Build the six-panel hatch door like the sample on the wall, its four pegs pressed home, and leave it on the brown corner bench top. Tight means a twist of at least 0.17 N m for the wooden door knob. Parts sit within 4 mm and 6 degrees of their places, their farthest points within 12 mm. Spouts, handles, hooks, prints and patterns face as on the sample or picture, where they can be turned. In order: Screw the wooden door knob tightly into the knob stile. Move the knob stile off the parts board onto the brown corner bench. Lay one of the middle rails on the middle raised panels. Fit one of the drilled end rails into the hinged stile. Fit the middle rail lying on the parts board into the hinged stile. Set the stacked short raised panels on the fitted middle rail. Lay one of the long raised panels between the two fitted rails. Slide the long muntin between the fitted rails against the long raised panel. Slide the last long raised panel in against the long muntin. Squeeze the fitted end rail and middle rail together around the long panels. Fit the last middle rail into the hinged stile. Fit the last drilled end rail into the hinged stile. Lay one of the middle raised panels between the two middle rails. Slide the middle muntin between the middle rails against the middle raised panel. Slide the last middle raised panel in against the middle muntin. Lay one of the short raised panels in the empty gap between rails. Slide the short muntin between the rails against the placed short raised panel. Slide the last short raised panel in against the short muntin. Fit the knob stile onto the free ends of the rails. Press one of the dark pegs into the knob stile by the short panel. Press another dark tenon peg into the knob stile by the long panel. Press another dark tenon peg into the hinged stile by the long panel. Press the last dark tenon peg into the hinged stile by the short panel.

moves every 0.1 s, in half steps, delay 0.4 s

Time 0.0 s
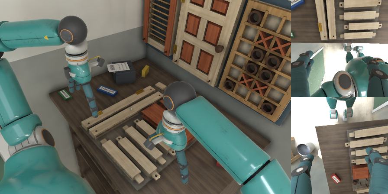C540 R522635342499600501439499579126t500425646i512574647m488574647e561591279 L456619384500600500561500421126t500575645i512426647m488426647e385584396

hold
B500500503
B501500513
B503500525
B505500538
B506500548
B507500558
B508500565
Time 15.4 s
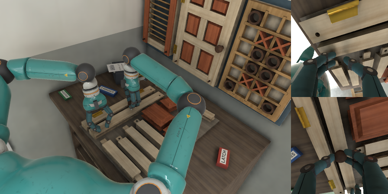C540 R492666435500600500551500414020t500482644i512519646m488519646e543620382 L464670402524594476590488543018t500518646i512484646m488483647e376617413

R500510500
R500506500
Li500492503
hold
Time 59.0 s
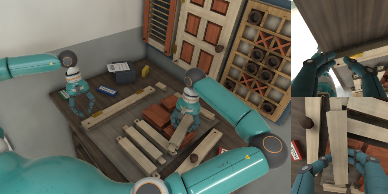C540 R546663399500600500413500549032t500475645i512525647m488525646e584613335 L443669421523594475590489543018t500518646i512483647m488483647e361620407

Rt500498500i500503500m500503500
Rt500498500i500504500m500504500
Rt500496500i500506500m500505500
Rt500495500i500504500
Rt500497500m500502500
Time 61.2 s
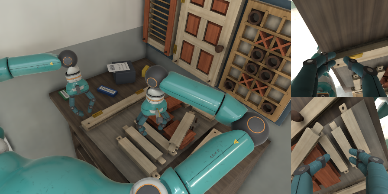C540 R511655387501600500405501468046t500468645i512531647m488531647e575608350 L442669422523594475590489543018t500518646i512483647m488483647e361620407

R477550492
R493532498
R499514498
hold
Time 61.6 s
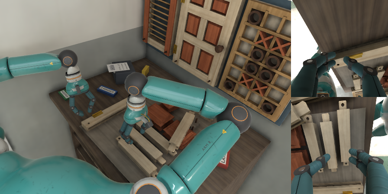C540 R497661382501600500425501434046t500468645i512531647m488531647e567610361 L443669422523594475590489543018t500518646i512483647m488483647e361620407

hold
hold
hold
R498514497 L500516497500498500500
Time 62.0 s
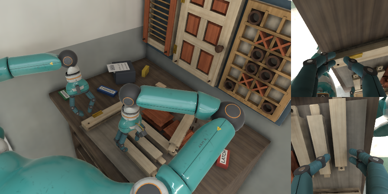C540 R494668381501600500425501433046t500468645i512531647m488531647e566612364 L443669422523594475590489543018t500518646i512483647m488483647e361620407

R494528495 L498530494
R495532496 L498532494500498500500
R498526497 L501522494499496498500e496502498
R498518497 L502514493
R498512497 L504508495500500500500
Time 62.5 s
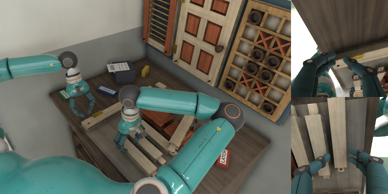C540 R493670381500600500425500434046t500468645i512531647m488531647e566613364 L443671421523594475589489544018t500518646i512483647m488483647e361621407

R497506500 L503504498
hold
hold
hold
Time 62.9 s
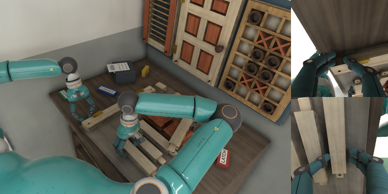C540 R492676380500600500425501434046t500468645i512531647m488531647e566616366 L443676420524594475588489545018t500518646i512483647m488483647e360622407

Rt500504501i500495500m500495500
hold
Rt500504500i500494500m500495500
Rt500505500i500494500m500495500
Rt500506500i500494500m500495500
Rt500501500i500494500m500499500
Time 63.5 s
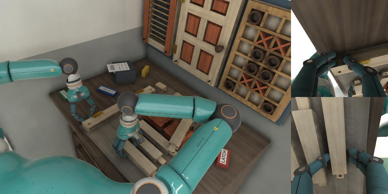C540 R492676380500600500425500434045t500468645i512531647m488531647e565616366 L443676420524594475589489545018t500518646i512483647m488483647e360622407

Rt500512496i500491497m500491497
Rt500525490i500481493m500481494
Rt500535483i500474489m500474490
hold
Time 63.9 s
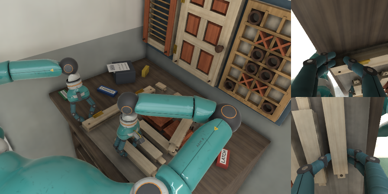C540 R492676380500600500425500434036t500472646i512525647m488526647e566616366 L443676420524594475589489545018t500518646i512483647m488483647e360622407

Ri500473489m500473490
hold
R494494502t500532485
R480482507
R456480518
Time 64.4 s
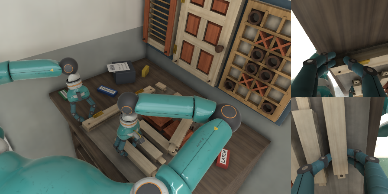C540 R492676380500600500425500434032t500475645i512524647m488525646e566616366 L443676420524594475589489545018t500518646i512483647m488483647e360622407

R430486530499498498500e433488550
R415494536e419490556
R410500537e414498552
R424506532e423502540
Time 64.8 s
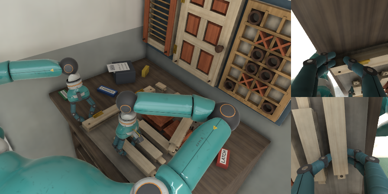C540 R490674381500600500425500434032t500475645i512524647m488525646e564615367 L443676420524594475589489545018t500518646i512483647m488483647e360622407

R447512522
R470512513
R488508504501500502500
R498504501
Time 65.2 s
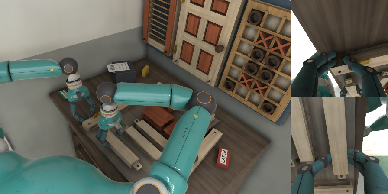C540 R473673388501600499426500433032t500475645i512524647m488525646e547614379 L443676420524594475589489545018t500518646i512483647m488483647e360622407

hold
R500500500
hold
hold
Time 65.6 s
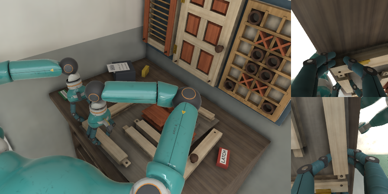C540 R465675391501600500426501433032t500475645i512524647m488525646e539615383 L443676420524594475589489545018t500518646i512483647m488483647e360622407

hold
R503502498
R506506495500502500500
hold
R502500499500502500500
hold
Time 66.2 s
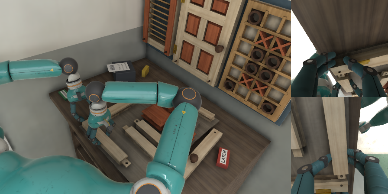C540 R465675391501600500426501433032t500475645i512524647m488525646e539615383 L443676420524594475589489545018t500518646i512483647m488483647e360622407

hold
hold
R500502500
hold
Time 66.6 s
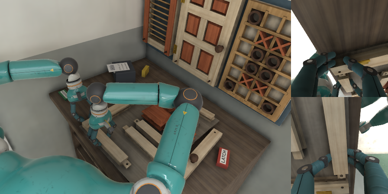C540 R466676391500600500425501434032t500475645i512524647m488525646e540616382 L443676420524594475589489545018t500518646i512483647m488483647e360622407

R500502500
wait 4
R498502501
R497502502
R495502504
R495502504
R496502505
R495502506
R495502506
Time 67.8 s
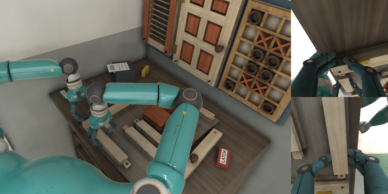C540 R465676391500600500425500434032t500475645i512523647m488525646e540616382 L443676420524594475589489545018t500518646i512483647m488483647e360622407

R495502506
R495502506
R495502506
R495502506
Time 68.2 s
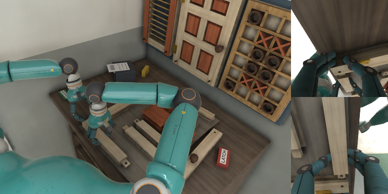C540 R464676392500600500425500434032t500475645i512523647m488525646e539616383 L443676420524594475589489545018t500518646i512483647m488483647e360622407

R495502506
R493502508
R492502509
R490502510
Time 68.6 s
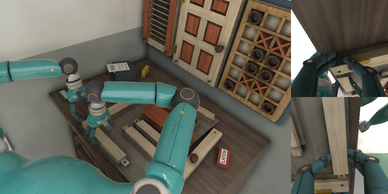C540 R464676393500600500425500434032t500475645i512524647m488525646e538616383 L443676420524594475589489545018t500518645i512483647m488483647e360622407

R491502512
R490500513
R490500513
R502500499500500500500 L500500500500500500500
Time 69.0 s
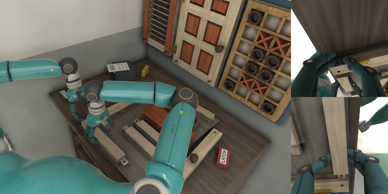C540 R463676394501600500425500434032t500475645i512524647m488525646e537616384 L443676420524594476588489545017t500517645i512483647m488483647e360622407

Lt500502501
hold
Lt500501500
hold
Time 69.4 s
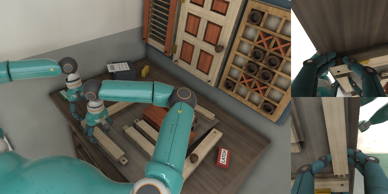C540 R462676394501600499425500434032t500475645i512523647m488525646e535617384 L442676421523594476589489545018t500517645i512483647m488482647e360622407

hold
Rt500520493i500483494m500483495
Rt500504499i500497499m500497499
Rt500499500i500501500m500501500 Lt500499500
Rt500498500i500502500m500502500
Rt500497500i500503500m500503500
Rt500496500i500506500m500505500
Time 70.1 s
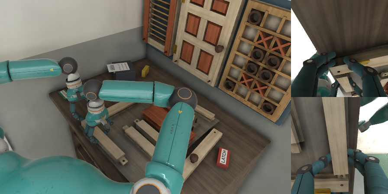C540 R462676394501600499425500434032t500475645i512524647m488525646e536617384 L442676421524594476589489545018t500518645i512483647m488483647e360622407

Rt500495500i500506500
Rt500497500i500504500
hold
Lt500501500
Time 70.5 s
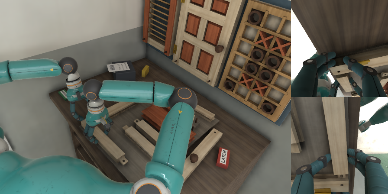C540 R462676394501600499425500434038t500472645i512526647m488527647e536617384 L442676421524594476589489545018t500518645i512483647m488483647e360622407

R500494500 L500500500500498500500
R502476496 L500500500500492500500
R513462480499500498500 L497500500500488500500
R531468452496498495500
R546480428492498493500
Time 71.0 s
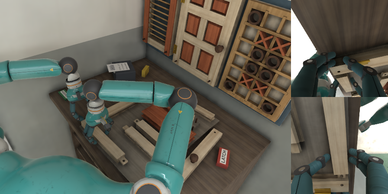C540 R462676394501600499425500434046t500468645i512531647m488531647e536617384 L442676421524594476589489545018t500518645i512483647m488483647e360622407

R554490419488498491500
R556498418487498490500e536486478
R555502416486496488500e532486479
R553510418488496487500
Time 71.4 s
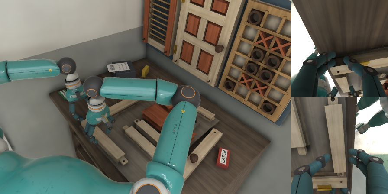C540 R465670389503600498426501433046t500468645i512531647m488531647e539613382 L442676421525594477586489550018t500518645i512483647m488483647e359622406

R551524424490498490500
R542536439492498493500
R522540466
R506536488
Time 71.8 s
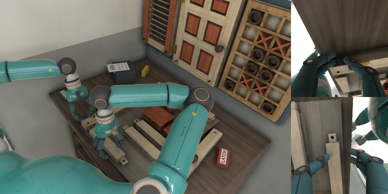C540 R478669370510599490427500432046t500468645i512531647m488531647e547610377 L442676421525594477586490550019t500519645i512483647m488483647e359622406

R500520497
hold
hold
R498500501
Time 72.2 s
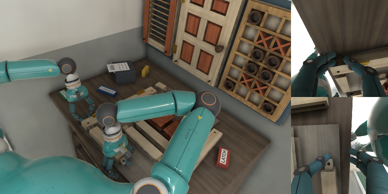C540 R486676357515598485428501430046t500468645i512531647m488531647e552613376 L442676421525594477586489550019t500519645i512483647m488483647e359622406

R496500505
R495500506
R493498508 L502500499
R493498508501500502500 L503500498
R495500506 L505500496499500498500
